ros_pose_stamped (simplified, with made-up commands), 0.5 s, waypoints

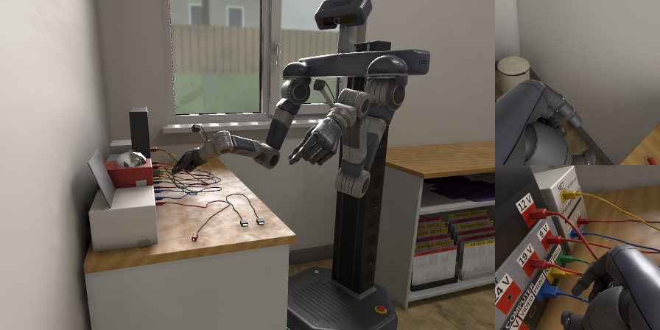R 586 -341 846, 73 -25 -64, -32 -95 0, 11, tips 15 29 125, 15 65 125, 6 44 74, -10 40 66, -22 39 60. L 527 266 995, 56 -47 -68, -65 -76 -1, 18, tips 15 -24 124, 15 -71 125, 6 -43 74, -10 -40 66, -21 -39 60. Base. Camera 1094 873 1175, -56 -80 -23, -82 58 0
right_pose: {position: {x: 0.5864, y: -0.3411, z: 0.8459}, orientation: {x: 0.893, y: -0.144, z: 0.421, w: 0.070}}
right_gripper: {position: 0.0106}
right_thumb: {thumb_x: 0.0150, thumb_y: 0.0287, thumb_z: 0.1246}
right_index: {index_x: 0.0150, index_y: 0.0647, index_z: 0.1254}
right_middle: {middle_x: 0.0059, middle_y: 0.0438, middle_z: 0.0740}
right_ring: {ring_x: -0.0097, ring_y: 0.0400, ring_z: 0.0658}
right_little: {little_x: -0.0216, little_y: 0.0390, little_z: 0.0595}
left_pose: {position: {x: 0.5265, y: 0.2659, z: 0.9951}, orientation: {x: 0.861, y: -0.317, z: 0.374, w: 0.134}}
left_gripper: {position: 0.0184}
left_thumb: {thumb_x: 0.0151, thumb_y: -0.0236, thumb_z: 0.1240}
left_index: {index_x: 0.0149, index_y: -0.0706, index_z: 0.1252}
left_middle: {middle_x: 0.0064, middle_y: -0.0434, middle_z: 0.0742}
left_ring: {ring_x: -0.0096, ring_y: -0.0401, ring_z: 0.0659}
left_little: {little_x: -0.0210, little_y: -0.0394, little_z: 0.0598}
base: {forward: 0.0000, left: 0.0000, turn_left: 0.000}

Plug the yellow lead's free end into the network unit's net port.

right_pose: {position: {x: 0.6122, y: -0.3680, z: 0.8153}, orientation: {x: 0.888, y: -0.140, z: 0.433, w: 0.069}}
right_gripper: {position: 0.0110}
right_thumb: {thumb_x: 0.0146, thumb_y: 0.0294, thumb_z: 0.1246}
right_index: {index_x: 0.0148, index_y: 0.0643, index_z: 0.1254}
right_middle: {middle_x: 0.0057, middle_y: 0.0439, middle_z: 0.0742}
right_ring: {ring_x: -0.0097, ring_y: 0.0400, ring_z: 0.0659}
right_little: {little_x: -0.0214, little_y: 0.0390, little_z: 0.0600}
left_pose: {position: {x: 0.5264, y: 0.2658, z: 0.9952}, orientation: {x: 0.861, y: -0.318, z: 0.374, w: 0.134}}
left_gripper: {position: 0.0186}
left_thumb: {thumb_x: 0.0150, thumb_y: -0.0236, thumb_z: 0.1240}
left_index: {index_x: 0.0148, index_y: -0.0709, index_z: 0.1249}
left_middle: {middle_x: 0.0064, middle_y: -0.0435, middle_z: 0.0745}
left_ring: {ring_x: -0.0097, ring_y: -0.0404, ring_z: 0.0652}
left_little: {little_x: -0.0208, little_y: -0.0394, little_z: 0.0600}
base: {forward: 0.0001, left: 0.0000, turn_left: 0.000}
